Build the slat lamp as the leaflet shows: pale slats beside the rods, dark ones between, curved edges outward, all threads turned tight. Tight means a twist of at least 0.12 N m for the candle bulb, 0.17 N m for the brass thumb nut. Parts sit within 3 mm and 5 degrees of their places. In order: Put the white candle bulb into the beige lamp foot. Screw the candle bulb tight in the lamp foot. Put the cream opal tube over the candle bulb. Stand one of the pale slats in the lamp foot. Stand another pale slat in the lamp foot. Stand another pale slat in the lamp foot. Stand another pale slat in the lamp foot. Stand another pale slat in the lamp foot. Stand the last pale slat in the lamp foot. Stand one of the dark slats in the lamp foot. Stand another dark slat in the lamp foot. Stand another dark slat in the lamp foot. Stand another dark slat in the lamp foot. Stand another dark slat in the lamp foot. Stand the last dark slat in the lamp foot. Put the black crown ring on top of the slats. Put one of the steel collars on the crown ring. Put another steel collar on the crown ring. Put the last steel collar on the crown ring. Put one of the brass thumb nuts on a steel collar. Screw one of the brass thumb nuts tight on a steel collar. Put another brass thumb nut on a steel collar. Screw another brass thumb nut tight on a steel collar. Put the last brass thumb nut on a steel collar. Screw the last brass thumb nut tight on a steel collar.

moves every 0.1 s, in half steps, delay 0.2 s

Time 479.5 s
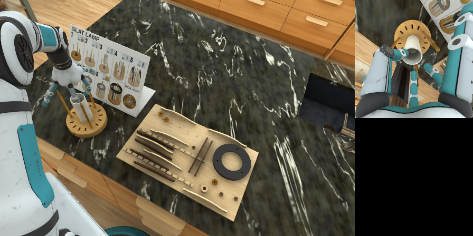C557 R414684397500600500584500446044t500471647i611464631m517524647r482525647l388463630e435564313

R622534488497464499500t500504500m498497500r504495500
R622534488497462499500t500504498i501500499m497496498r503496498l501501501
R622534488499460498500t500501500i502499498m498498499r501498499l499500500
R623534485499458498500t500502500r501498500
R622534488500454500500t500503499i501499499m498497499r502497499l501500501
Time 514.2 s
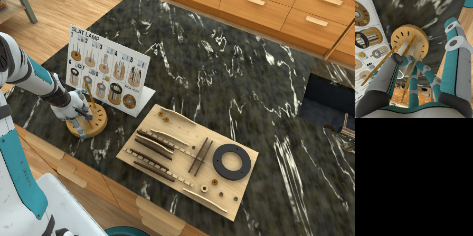C557 R412697379497596528401501488009t500487646i593470643m508509646r492509646l407470643e432555304

R570410496496518500500i515495490m501503500l486495491
R597430510496528500500i512496491l488496491
R611454520496536500500i507498494m500501500
R620474525493544499500i504499496l495499496
R624486525493550499500
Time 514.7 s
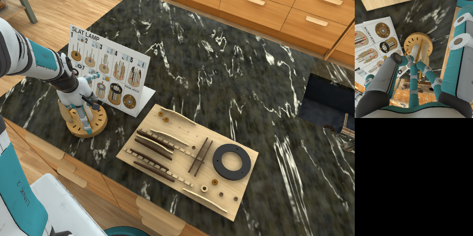C557 R431675379501597526400500507012t500486646i610464632m509512646r492511646l390464632e442544289

R626494524494554501500i502499498
R626498524494556501500
R624498525494558501500t500499500
R624498525495562503500
R623498523494564505500
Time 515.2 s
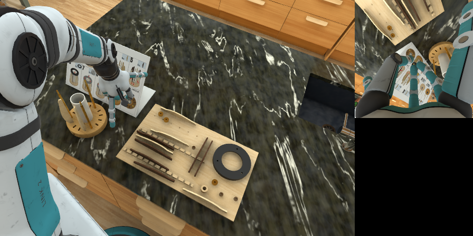C557 R465673386510598516416500554012t500486646i613463629m509511646r492511646l387464629e453548296

R625498522494564505500
R625498522496562504500
R623502523498562505500
R618518521498562505500
R613538519498562505500
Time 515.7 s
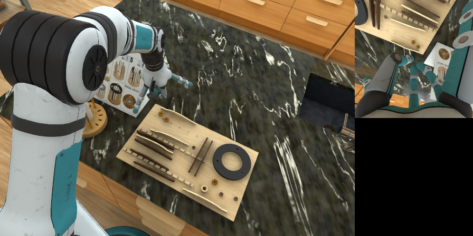C557 R498673392510599504461500592013t500485646i613463629m509511646r492511646l387464629e467557306

R593568516499560507500
R571594512501556506500
R553610507502552504500
R546614506502550504500
R543616505504544504500
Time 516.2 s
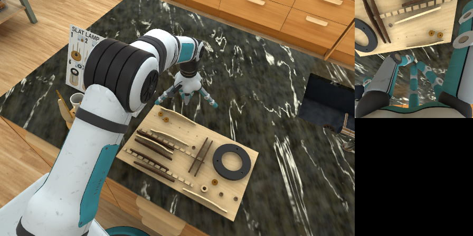C557 R521694397504600499514501599013t500485646i613463629m509512646r492511646l387464629e482578318

R540612504504538504500
R533596504504530503500
R526576503503520501500
R515542499502510499500
hold
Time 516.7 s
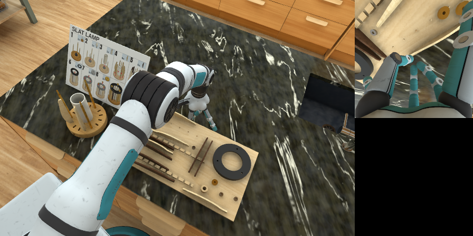C557 R531721398500600499545501589013t500485646i613463629m509512646r492511646l387464629e491602324

R499496498
hold
hold
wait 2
R489510501
R480524505503498501500
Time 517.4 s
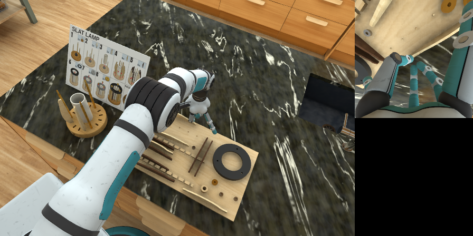C557 R532723399501600500547500589013t500485646i613463629m509512646r492511646l387464629e491604324

R480532505
R490532503
R496526500
R498520496
R500510496
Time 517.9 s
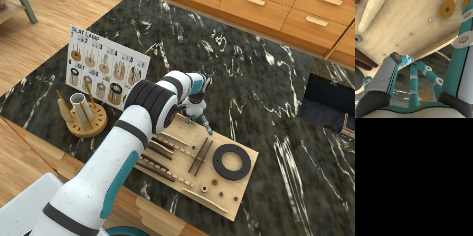C557 R529730400500600501546499589013t500485646i613463629m509512646r492511646l387464629e490608325

R500506496
hold
hold
Rt500501500m499499500r501499500
Rt500505500m497496500r503497500
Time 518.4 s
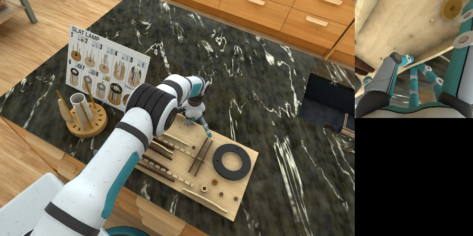C557 R528733400500600501546499589013t500485646i613463629m509512646r492511646l387464629e490611326

hold
Rt500505500m497496500r503496500
Rt500499500m496496500r503496500
Rt500501499i499501501m498499499r501499499
Ri498501502l501500501
R499500498i497501503m499500498
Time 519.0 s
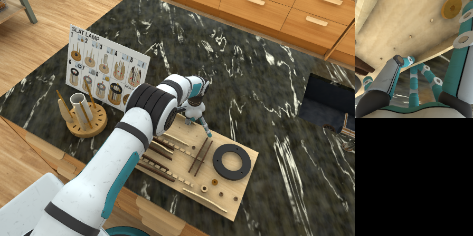C557 R528733400500600501546499589006t500489647i613463629m507509648r493509648l387464629e490611326

R499502498
R501496497501500502500l501500501
R500488496502500504500
R499478498503500505500
R497470499504500507500
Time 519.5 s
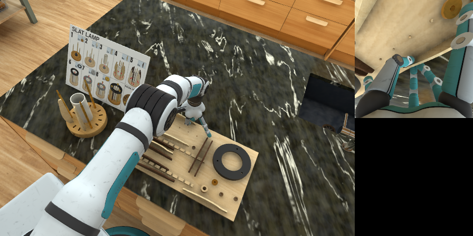C557 R528733400499600501546499589007t500489647i610464632m507509647r493509647l389464630e490611326

R496458500506500513500
R494448501508500516500
R487442502509500518500
R480440505510500520500
R476440510510500520500
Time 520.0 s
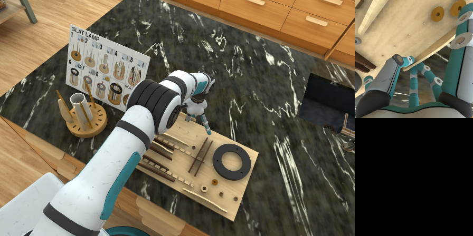C557 R527723401489599506546499589007t500489647i610464632m507509647r493509647l389464631e492603323

R472444512510500520500
R471452513509498518500
R472460512508498516500
R478470509507500514500
R484478504505500511500
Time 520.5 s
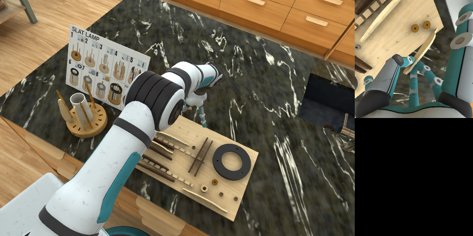C557 R519709405473595515545499589007t500489647i610464632m507509647r493509647l389464631e492595321

R491488500
hold
hold
hold
hold
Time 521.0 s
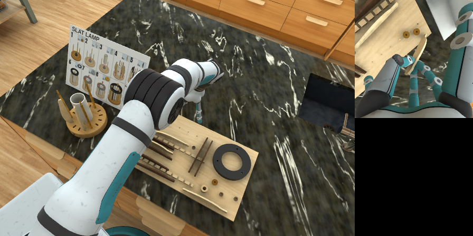C557 R516705407467593517545499589007t500489647i610464632m507509647r493509647l389464631e492594320

Rt500503499i499500501m498498499r502498499
Rt500505497i496502504m497496497r503496497l503501502
Rt500506497i494502505m496496497l505502504
Ri494502505m496496497r504496497l506502505
Rl506502505
Ri496501503l506502505
R500494496499500498500l506502504
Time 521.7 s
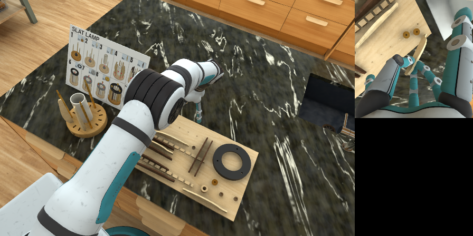C557 R516706407467593517545499589005t500490646i604466637m507508646r493508646l394466635e492594320

R496472491495500489500
R491448487490500480500
R489436483486500471500i499501501l504501502
R488438481483500466500l505501503
R489440483482500464500
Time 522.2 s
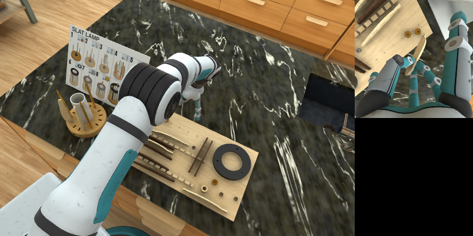C557 R515699405477596513545499589005t500490646i601467639m507508646r493508646l401468640e487585319

R490442485482500464500i501499499l504501502
R488446481481500462500
R485450474481500462500
R480456465484500463500i499500500
R477466458483500466500
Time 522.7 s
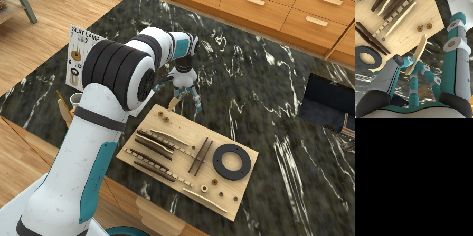C557 R513684400509599496545499589005t500490646i602467639m507508646r493508646l407469643e474573317

R474480453485500470500i498501502
R475492454488500477500i496502503
R485498470494500487500
R496498487i499500500
R502498495
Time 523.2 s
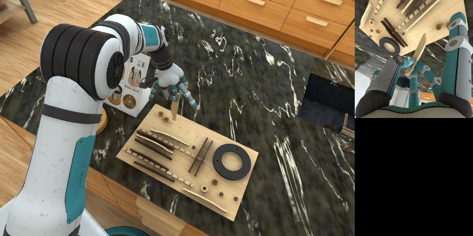C557 R507678389535592484545499589005t500490646i599468641m507508646r493508646l407469643e465566315

Ri500500499
Ri497501501
Ri496502502
R498498496
hold
